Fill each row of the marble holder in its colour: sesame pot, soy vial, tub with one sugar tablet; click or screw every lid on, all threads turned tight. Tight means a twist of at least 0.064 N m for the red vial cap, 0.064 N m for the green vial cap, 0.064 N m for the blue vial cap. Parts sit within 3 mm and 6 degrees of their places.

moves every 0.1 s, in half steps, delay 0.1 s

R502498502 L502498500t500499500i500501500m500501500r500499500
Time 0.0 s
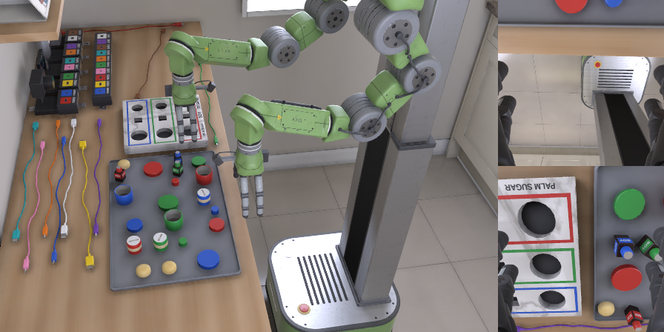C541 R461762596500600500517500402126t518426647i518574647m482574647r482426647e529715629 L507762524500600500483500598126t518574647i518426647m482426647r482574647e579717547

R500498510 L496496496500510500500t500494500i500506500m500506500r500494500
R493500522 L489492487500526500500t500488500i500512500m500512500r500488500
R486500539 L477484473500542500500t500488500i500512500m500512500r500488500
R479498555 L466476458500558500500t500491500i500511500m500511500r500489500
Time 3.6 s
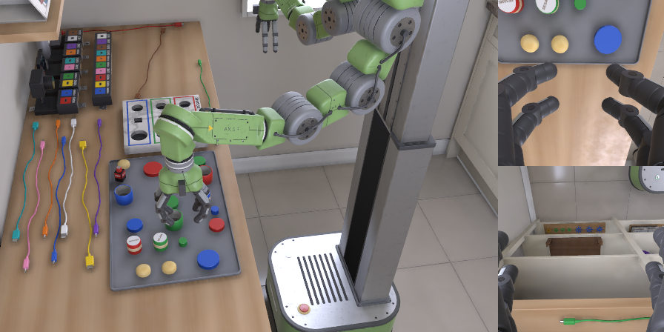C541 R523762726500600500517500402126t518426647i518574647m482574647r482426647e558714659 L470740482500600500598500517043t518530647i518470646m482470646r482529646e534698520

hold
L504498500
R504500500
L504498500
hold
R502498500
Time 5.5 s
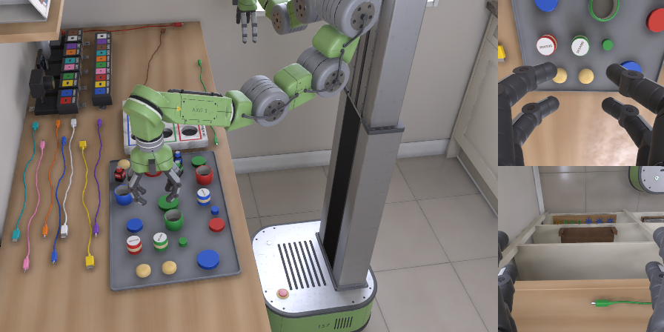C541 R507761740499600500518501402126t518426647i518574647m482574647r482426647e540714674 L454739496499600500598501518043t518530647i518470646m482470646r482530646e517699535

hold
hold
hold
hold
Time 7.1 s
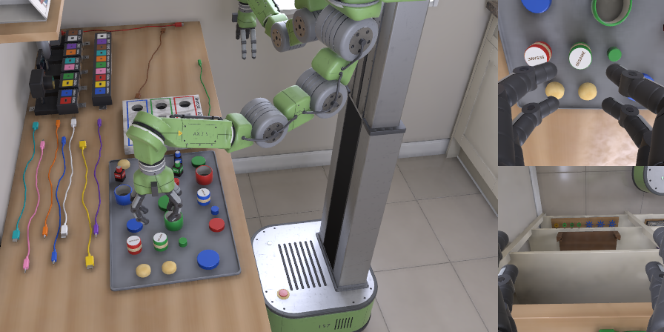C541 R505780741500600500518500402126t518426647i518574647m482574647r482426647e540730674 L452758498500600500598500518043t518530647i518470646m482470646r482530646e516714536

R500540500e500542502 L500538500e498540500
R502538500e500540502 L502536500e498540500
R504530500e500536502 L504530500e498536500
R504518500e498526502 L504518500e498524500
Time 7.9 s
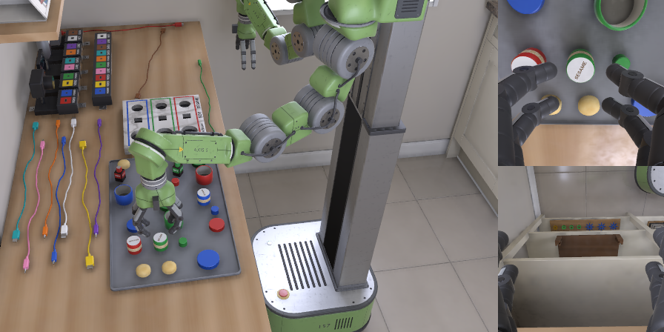C541 R505790741500600500518500402126t518426647i518574647m482574647r482426647e540742675 L452768498500600500598500518043t518530647i518470646m482470646r482530646e516726536

hold
L502502500
L502510502
L502514502
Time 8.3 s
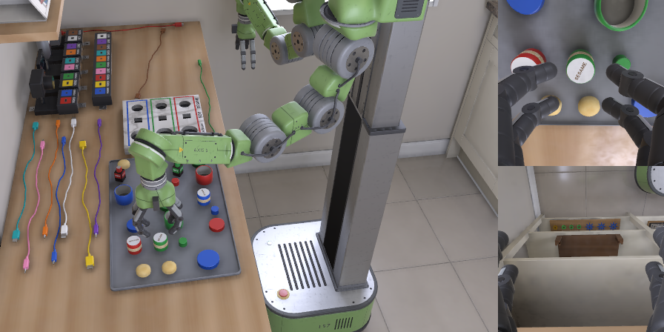C541 R505790742500600500518500402126t518426647i518574647m482574647r482426647e540742675 L452768498500600500598500518043t518530647i518470646m482470646r482530646e516726536

L502514502
L500510502
hold
hold
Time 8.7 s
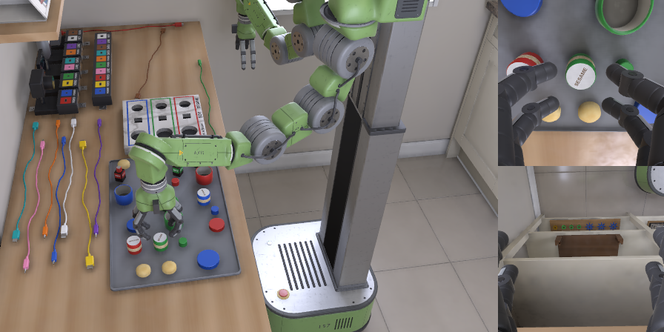C541 R505790741500600500518500402126t518426647i518574647m482574647r482426647e540742675 L452771498500600500598500518043t518530647i518470646m482470646r482530646e516728536

hold
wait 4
L502516500t500495500i500504500m500504500r500496500
L502534500
L502540500t500495500i500504500m500504500r500496500
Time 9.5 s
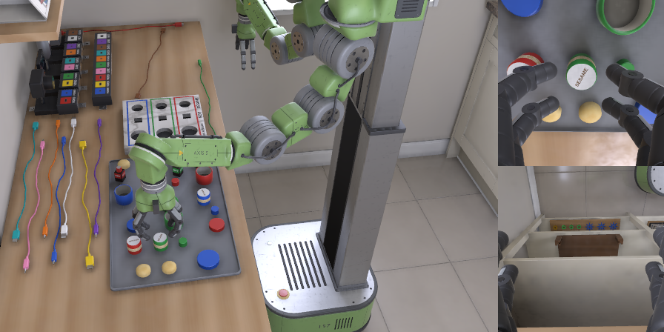C541 R505790742500600500518500402126t518426647i518574647m482574647r482426647e540742675 L452773498500600500598500518040t518528647i518472646m482472646r482528646e516730536

L502536500t500495500i500504500m500504500r500496500
L502524500t500495500i500504500m500504500r500496500
L502512500t500495500i500504500m500504500r500496500
Lt500495500i500504500m500504500r500496500
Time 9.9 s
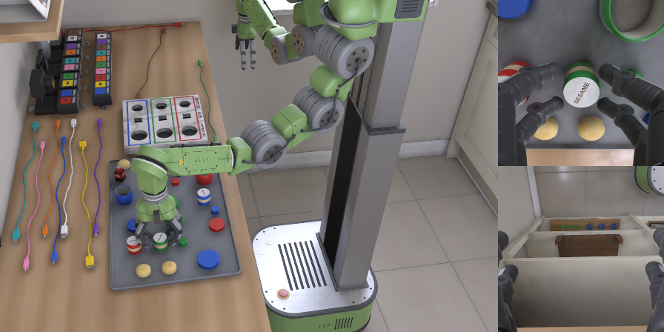C541 R505790741500600500518500402126t518426647i518574647m482574647r482426647e540742675 L452780498500600500598500518029t518521647i518477646m482477646r482523646e517732536

Lt500495500i500504500m500504500r500496500
Lt500495500i500504500m500504500r500496500
Lt500495500i500504500m500504500r500496500
Lt500495500i500504500m500504500r500496500
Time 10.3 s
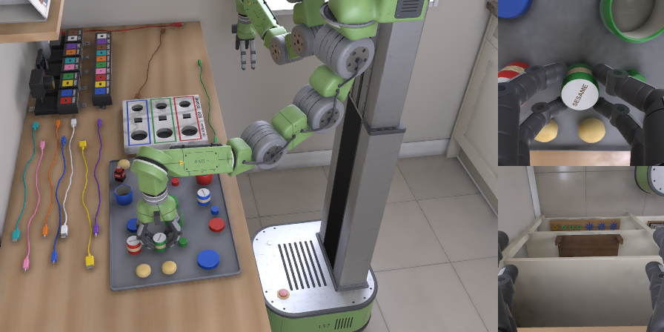C541 R505790742500600500518500402126t518426647i518574647m482574647r482426647e540742675 L452780498500600500598500518019t518516647i518481646m482481646r482519646e517733536

L502498500t500501500i500504500m500499500r500496500
L502488500t500501500i500501500r500496500
L502474500500502500500i500499500r500499500
L502454502500508500500t500493498i500506498m500507498r500495498
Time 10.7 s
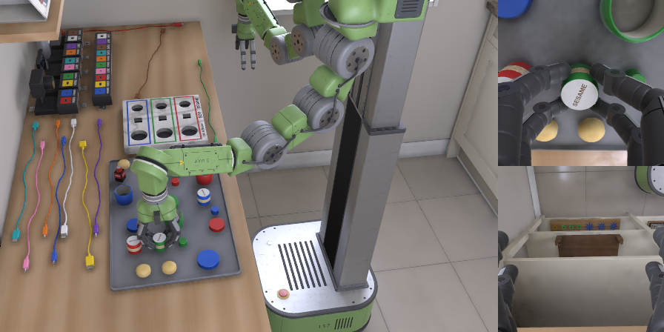C541 R505790741500600500518500402126t518426647i518574647m482574647r482426647e540742675 L452779498500600500598500518017t519516647i518483647m482480647r482516647e517731536

L502440510500514500500t500489496i500513495m500514495r500489495
L496452546500524500500t500487495i500518493m500519493r500484493
L492472584500530500500t500490496i500514495m500515495r500486495
L489488604500532500500i500514495m500515495r500485494
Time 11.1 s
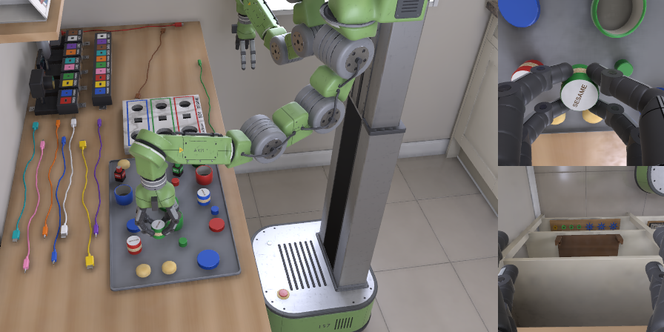C541 R505790741500600500518500402126t518426647i518574647m482574647r482426647e540742675 L451769504500600500600500504009t519511646i518486646m482484645r482514645e517728541

L489496610502534498500t499490496
L489500612502534498500
L487500610502532500500
L487500608502532500500
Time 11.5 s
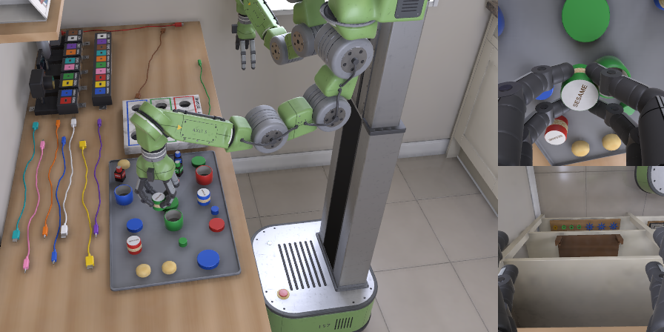C541 R505790742500600500518500402126t518426647i518574647m482574647r482426647e540742675 L449768525500600499598500482009t519511646i518486646m482484646r482514646e519729549

L489498608502532500500t499493497i500511495m500513495r500488495
L489498608500532500500t499494497i500510496m500511496r500490496
L489500608500534500500t499494498i500509497m500510497
L489500610502534500500
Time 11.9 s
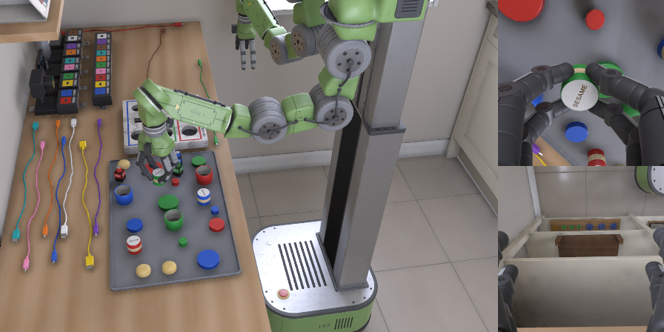C541 R505790742500600500518500402126t518426647i518574647m482574647r482426647e540742675 L446768552500600499590500456009t519511646i518486646m482484646r482514646e519729561

L489500610502532500500t499493497i500510496m500512496r500488496
L489498608502532500500t499494497i500509496m500511496r500490496
L489498606502532500500t499493497i500510496
L489498606502532500500t499494497i500509496
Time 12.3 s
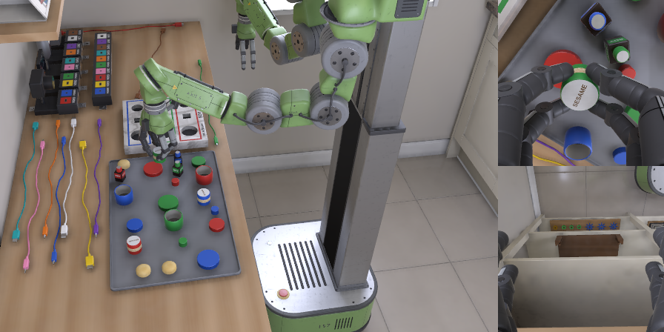C541 R505790742500600500518500402126t518426647i518574647m482574647r482426647e540742675 L443768576500600499576499435010t519511646i518486646m482484646r482514646e516727570

L489498608502534500500i500509497
L489498608502534500500t499493497i500510496m500512495r500489495
L489498606502532500500r500489496
L489498606502532502500t499492497i500511496m500513495r500488495
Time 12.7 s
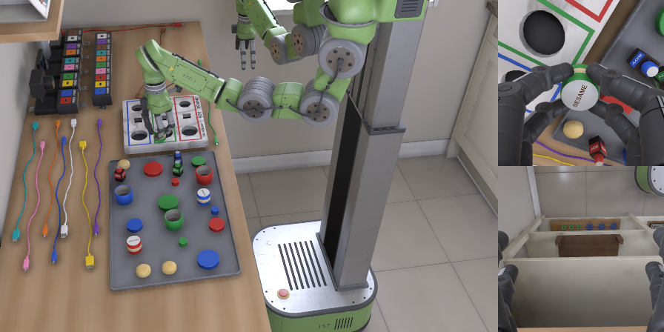C541 R505790742500600500518500402126t518426647i518574647m482574647r482426647e540742675 L441768596501600499560499420010t519511646i518486646m482484646r482514646e513726578

Re500502500 L489498606500532502500t499491497i500513495m500514495r500486495e477470553
L489498608500532500500t499490496m500515494r500485494
L489498608502534500500
L489498606502534502500i501514495
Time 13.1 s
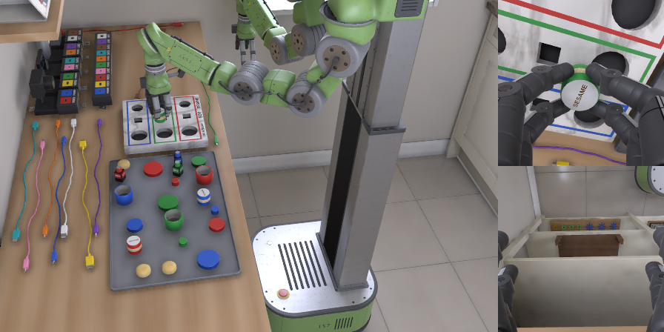C541 R505790742500600500518500402126t518426647i518574647m482574647r482426647e540742675 L438768623501600499537498407009t519511646i518486646m482484646r482514646e506718593

L489498598502532502500
L492504578502532502500
L496512552502532502500
L499518524502526502500
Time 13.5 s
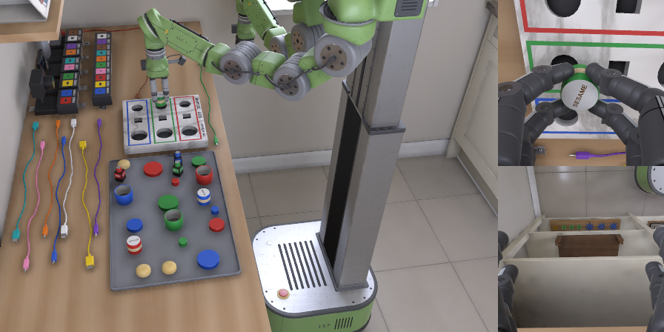C541 R505790742500600500518500402126t518426647i518574647m482574647r482426647e540742674 L436769641501600499516499401009t519511646i518486646m482484646r482514646e502712602

L500518504502520502500
L502510498t499493496i501511495m501513495r501488495
L502502496502504500500t499494497i501508496m501510496r501491496
Li501508497r501491497
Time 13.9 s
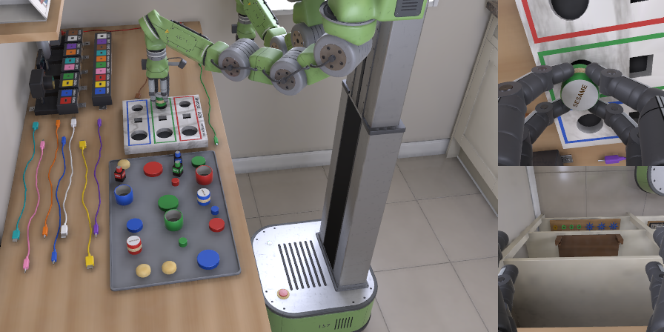C541 R505790742500600500518500402126t518426647i518574647m482574647r482426647e540742674 L436772645500600499500499400009t519511646i518486646m482484646r482514646e501712604

Lt499494498i501508497m501510496r501491496
Li501508497m501511496r501490496
hold
hold
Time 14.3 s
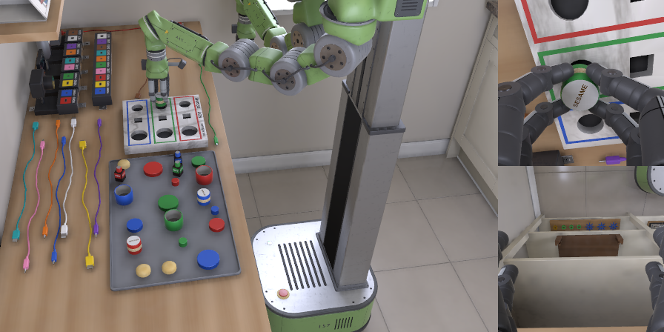C541 R505790742500600500518500402126t518426647i518574647m482574647r482426647e540742675 L436772645500600500500500400010t519512646i518486646m482484646r482514646e501712603

L504498496
hold
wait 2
L502500496
L502504496
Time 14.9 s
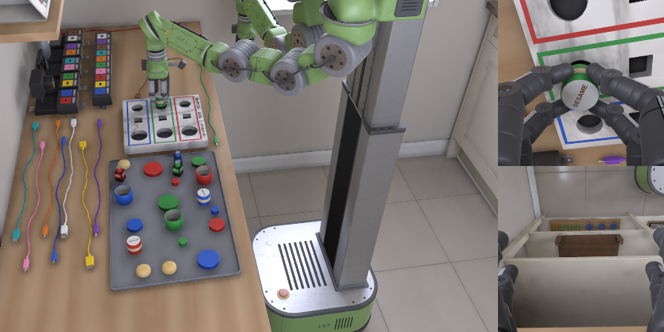C541 R505790742500600500518500402126t518426647i518574647m482574647r482426647e540742674 L436772644500600500500500400010t519512646i518486646m482484646r482514646e501712603

L502512496
L502516498
L504516498
L504514498
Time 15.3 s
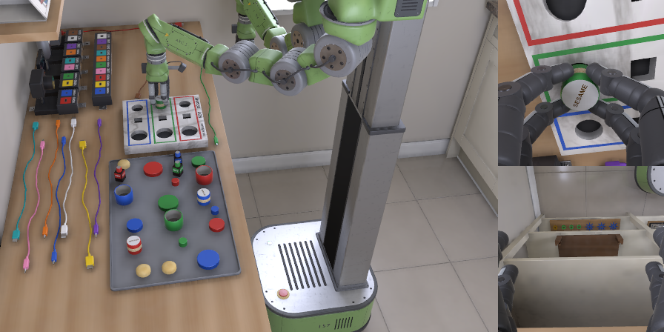C541 R505790742500600500518500402126t518426647i518574647m482574647r482426647e540742674 L436776644500600500500500400010t519512646i518486646m482484646r482514646e501713603

L504512498
L502506498
hold
hold
Lt500497499i501504499m501506499r501495499
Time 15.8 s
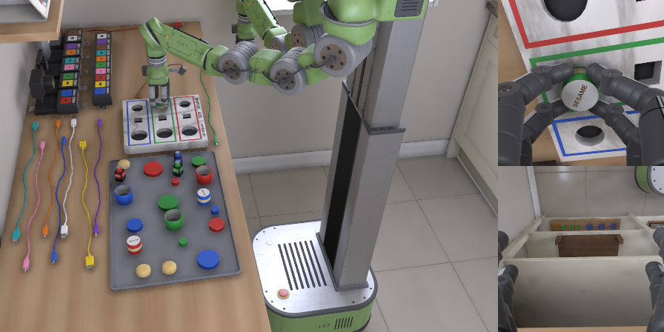C541 R505790742500600500518500402126t518426647i518574647m482574647r482426647e540742674 L436777644500600500500500400012t519513646i518485646m482483646r482515646e501714603

Lt500501500i500501500m500501500r500499500
Li500499500m500499500r500501500
Lt500502500i500498500m500498500r500502500
Lt500502500i500498500m500498500r500502500
Lt500503500i500497500m500497500r500503500
Lt499512500i500490500m500491500r500510500
Lt499517500i500483500m500485500r500517500
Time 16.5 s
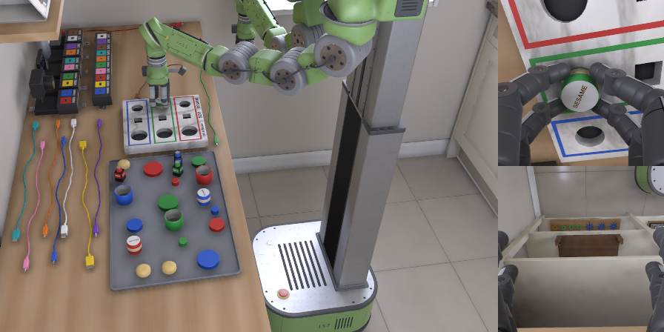C541 R505790742500600500518500402126t518426647i518574647m482574647r482426647e540742675 L436778644500600500500500400020t519517646i518481646m482479646r482519646e501714603

Lt499513500i500487500m500488500r500513500
Li500494500m500490500r500506500
Lm500496500
Lm500501500
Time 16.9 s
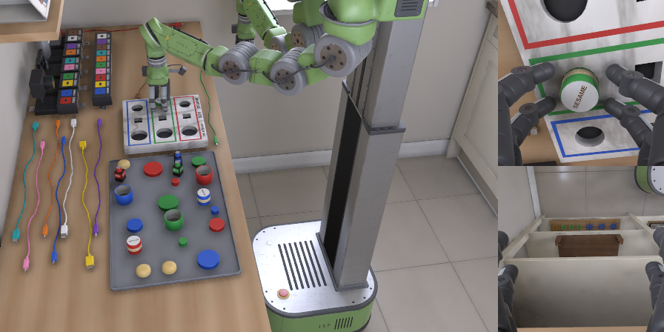C541 R505790742500600500518500402126t518426647i518574647m482574647r482426647e540742674 L436778644500600500500500400045t518530646i518469646m482467646r482531646e501714603

L502490498m500504500
L502480498
L502470490500496500500
L505462476500490500500
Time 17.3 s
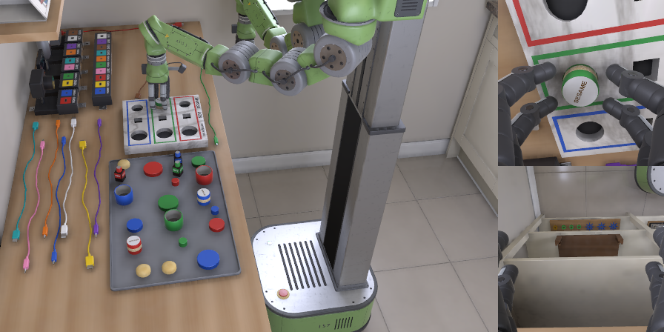C541 R505790742500600500518500402126t518426647i518574647m482574647r482426647e540742674 L435775644500600500500500400044t518530646i518470646m482469646r482530646e501713603

L504466450500484500500e505518474
L504480418500480500500
L505492398500478500500
L505496392498476500500
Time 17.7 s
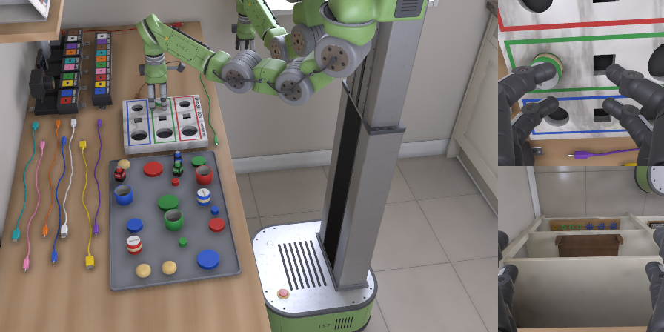C541 R505790742500600500518500402126t518426647i518574647m482574647r482426647e540743675 L436769628499600500515501401044t518530646i518470646m482470646r482530646e504719594

L505498392498474498500
L503498394500474498500
L503500394500476500500
L503500394498476500500
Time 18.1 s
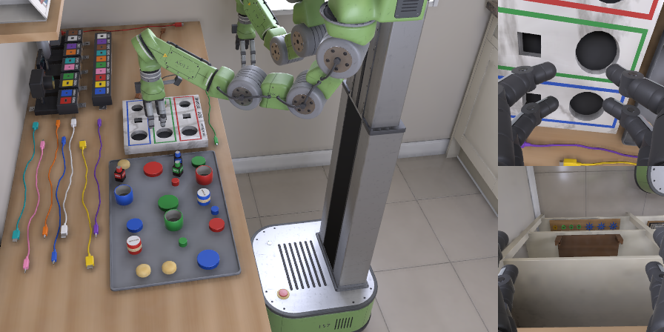C541 R505790742500600500518500402126t518426647i518574647m482574647r482426647e540743675 L436769606500600500533501406044t518530646i518470646m482470646r482530646e508723582

L505500394498476498500
L505498394498476498500
L503500394500474500500
L503500396500474500500
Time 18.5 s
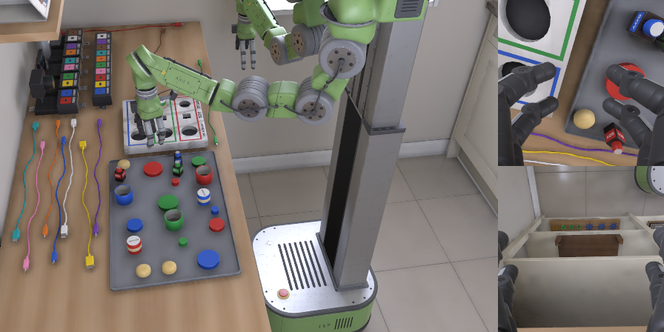C541 R505790742500600500518500402126t518426647i518574647m482574647r482426647e540743675 L436769583500600500550500414044t518530646i518470646m482470646r482530646e510724572

L505500396498476500500
L503498394498476500500e500504458
L503498394500476500500e500504458
L503498394500476500500e498500458
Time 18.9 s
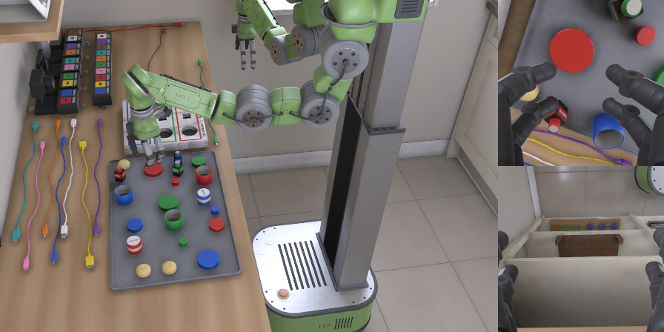C541 R505790742500600500518500402126t518426647i518574647m482574647r482426647e540743675 L436770563500600500564500423044t518530646i518470646m482470646r482530646e511725565

L505498396498476500500e496498458
Re500494498 L505500396498476500500e492498458
L503498394498474500500
L503498394500474500500
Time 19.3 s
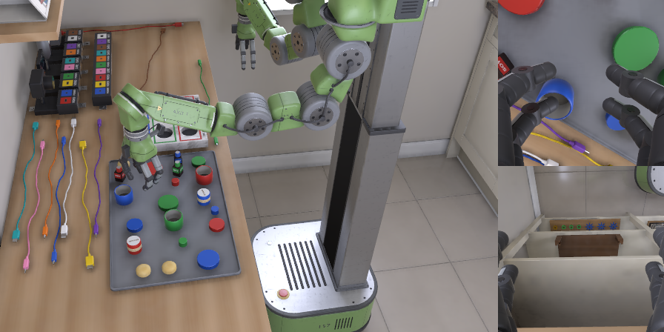C541 R505790742500600500518500402126t518426647i518574647m482574647r482426647e540743675 L436769540501600500577500436044t518530646i518470646m482470646r482530646e510725555

L505500396500476500500
L503498396498476502500
L503498396498476502500
L505498396498476502500
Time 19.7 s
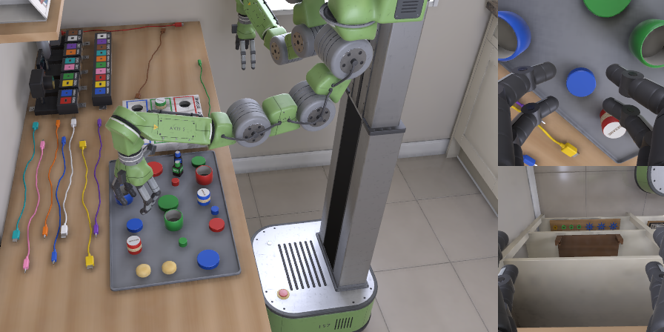C541 R505790742500600500518500402126t518426647i518574647m482574647r482426647e540742675 L436770515501600500588500453044t518530646i518470646m482470646r482530646e506720542

L505500404498476500500
L504502420498476500500
L503502442498478502500
L502504464500482502500
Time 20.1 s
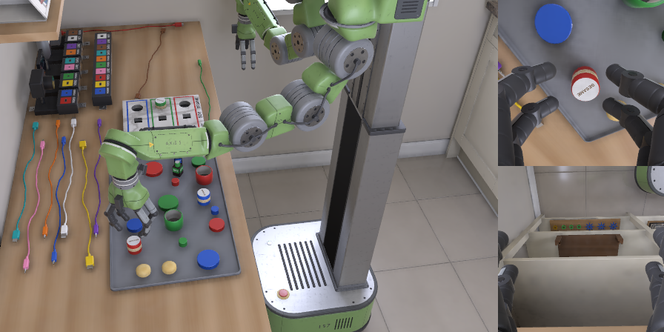C541 R505790741500600500518500402126t518426647i518574647m482574647r482426647e540742675 L436770497501600500595500469044t518530646i518470646m482470646r482530646e504716533

L503504480500488500500
hold
hold
hold
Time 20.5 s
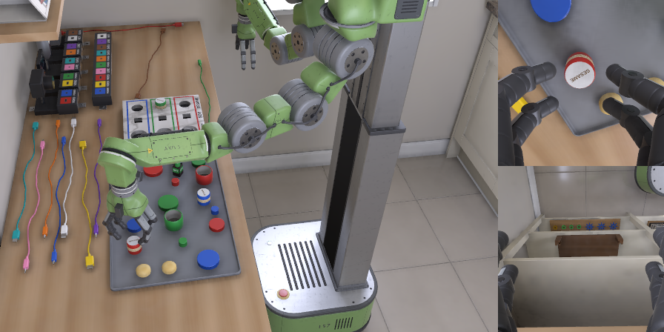C541 R505790741500600500518500402126t518426647i518574647m482574647r482426647e540742675 L436771495501600500597499475044t518530646i518470646m482470646r482530646e503715531

hold
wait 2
L500500504
hold
hold
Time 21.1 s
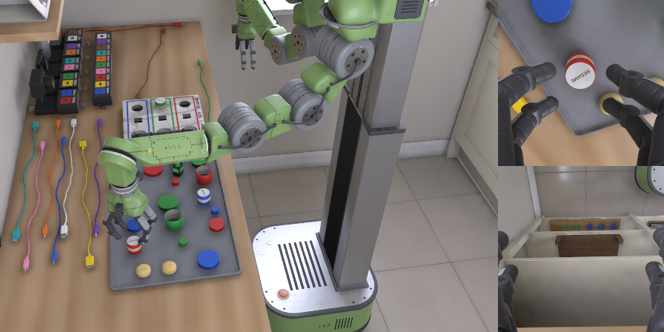C541 R505790741500600500518500402126t518426647i518574647m482574647r482426647e540742675 L436771495501600500597499474044t518530646i518470646m482470646r482530646e503715531

hold
Re500498500 L502514500t500496500i500504500m500505500r500496500e500516500
L502532500e504522502
L502538500t500496500
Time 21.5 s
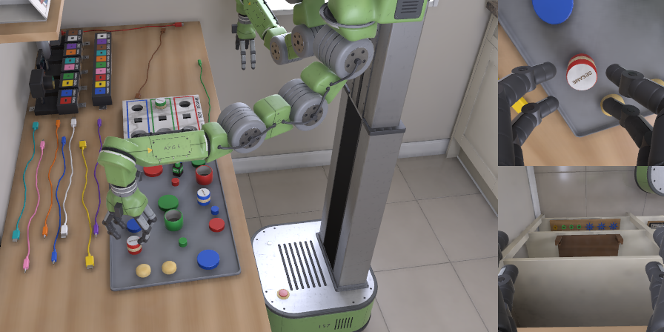C541 R505790741500600500518500402126t518426647i518574647m482574647r482426647e540742675 L436774495501600500597499474041t518528646i518471646m482472646r482529646e503718531

L502534500500500502500t500496500i500504500m500504500r500496500
L502524500t500496500i500504500m500504500r500496500
L504512502t500496500m500504500
Lt500496500i500504500m500504500r500496500
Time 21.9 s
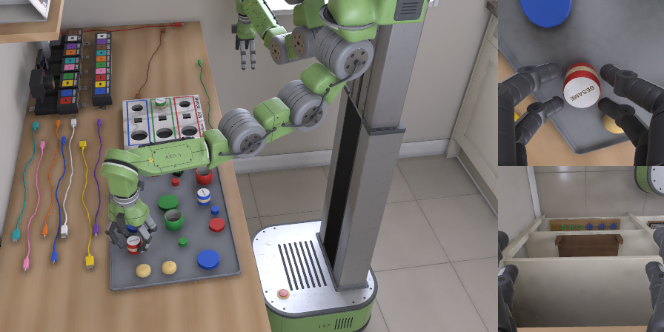C541 R505790741500600500518500402126t518426647i518574647m482574647r482426647e540742675 L435780495500600500597500475031t518523646i518476646m482477646r482524646e504720532

L502500500t500496500i500504500m500504500r500496500
Lt500496500m500504500
Lt500496500i500504500m500504500r500496500
Lt500496500i500504500m500504500r500496500
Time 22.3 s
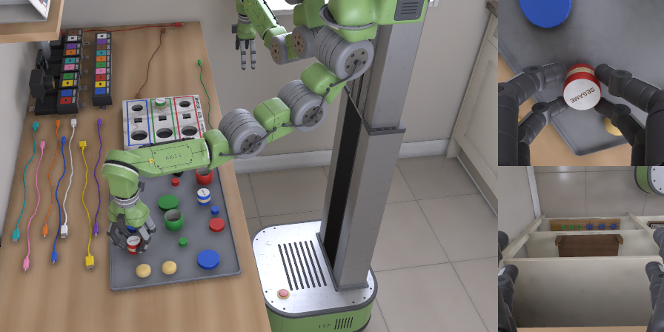C541 R505790742500600500518500402126t518426647i518574647m482574647r482426647e540742675 L435780495500600500597500475023t518518646i518480646m482481646r482520646e504720532

L502496500t500496500m500504500
L504488502500504500500t500501500i500504500m500499500r500496500
L504476504500508500500m500499500r500496500
L503458512500514500500i500504500
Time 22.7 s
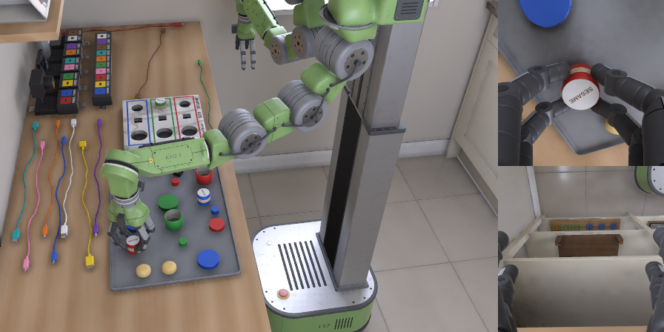C541 R505790741500600500518500402126t518426647i518574647m482574647r482426647e540742675 L436779495500600500596500473017t518517646i518483646m482483647r482517646e504720532

L505446524500518500500t500495499i500504499m500507498r500496499
L508446552500518500500t500491497i500510496m500513495r500490496
L512452581500518500500t500487496i500515493m500518493r500485493
L513468597500520498500r500485493
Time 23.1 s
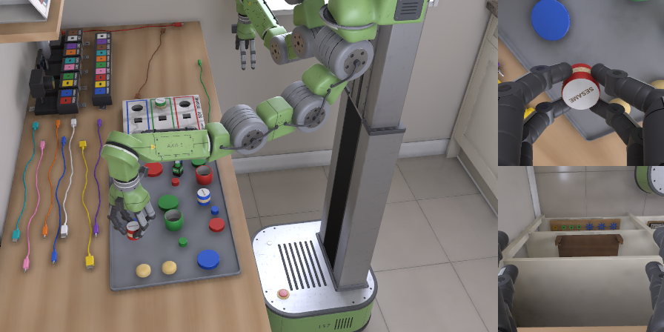C541 R505790741500600500518500402126t518426647i518574647m482574647r482426647e540742675 L436770501499600500593500462014t518515646i518485646m482484646r482516646e505718535

L513482603500520498500t500490496
L513494605502518498500e522516551
L515498605502518498500e522516549
L515500605502518498500e520514549
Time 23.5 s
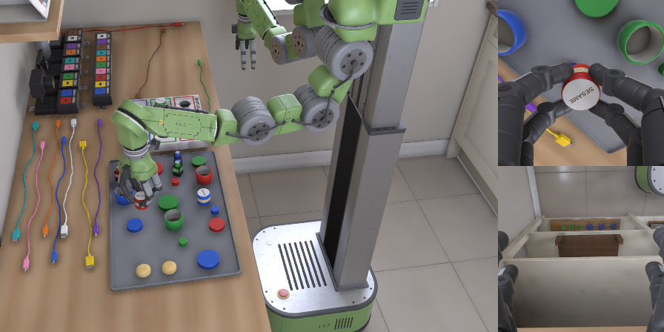C541 R505790742500600500518500402126t518426647i518574647m482574647r482426647e540742675 L439765525499600499586500448012t519513646i518486645m482486645r482515645e512722549

L513500605502520498500
L513502605502520498500
L515500605502518500500
L515500605500518500500
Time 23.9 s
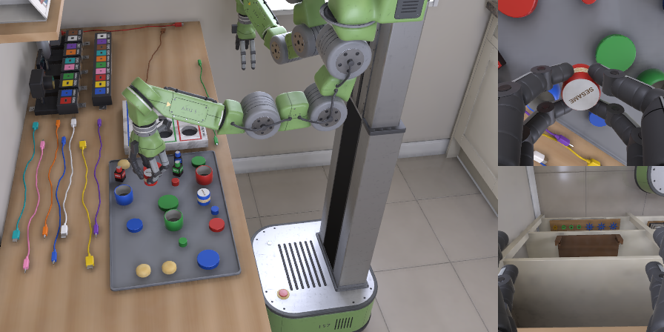C541 R505790742500600500518500402126t518426647i518574647m482574647r482426647e540742675 L442765548500600499577500436012t519513646i518486645m482486645r482515645e516724559

L513500603500518500500
L513500603502518498500
L513498603502518498500
L515500603502520500500
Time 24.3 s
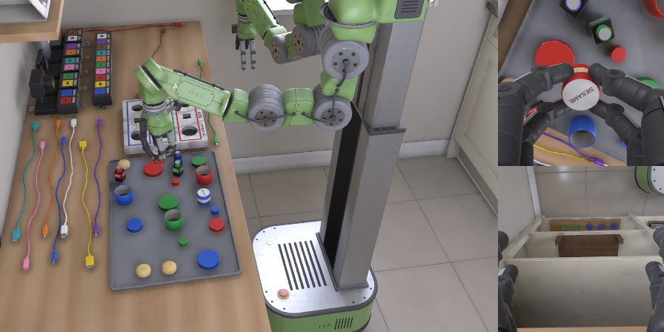C541 R505790742500600500518500402126t518426647i518574647m482574647r482426647e540742675 L445765570500600499568499427012t519513646i518486645m482486645r482515645e519724568

L515500603502520500500
L513498601502518500500
L513498601502518500500
L513498601502518500500
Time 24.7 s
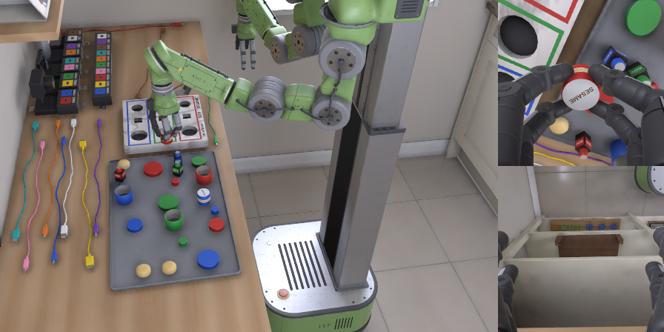C541 R505790742500600500518500402126t518426647i518574647m482574647r482426647e540742674 L448765593500600499557500418012t519513646i518486645m482486645r482515645e520723576

L513498601502518500500
L515500601500520500500
L515500603500520500500
L515498603502518500500
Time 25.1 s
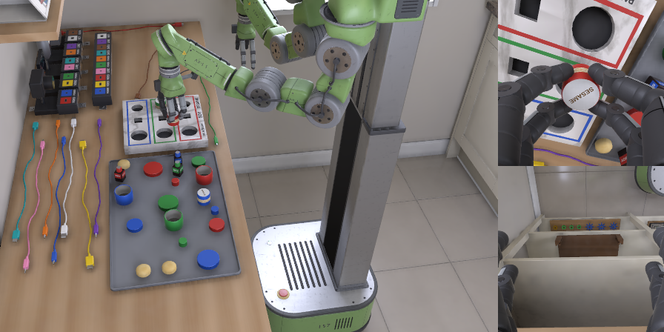C541 R505790742500600500518500402126t518426647i518574647m482574647r482426647e540742674 L451765615500600499544499410012t519513646i518486645m482486645r482515645e519720586

Re500498500 L513500601502518500500e488496549
L513506599502518500500
L514510593502518500500
L511516575502520502500
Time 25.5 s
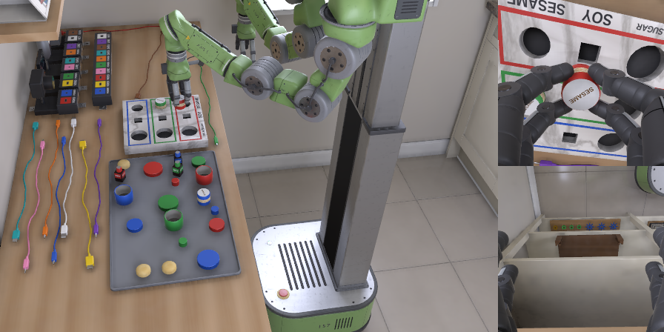C541 R505790742500600500518500402126t518426647i518574647m482574647r482426647e540741674 L453766638501600499532499405012t519513646i518486645m482486645r482515645e516719597

L509524555502518502500
L507524528502514500500
L504520508502512500500
L502512500
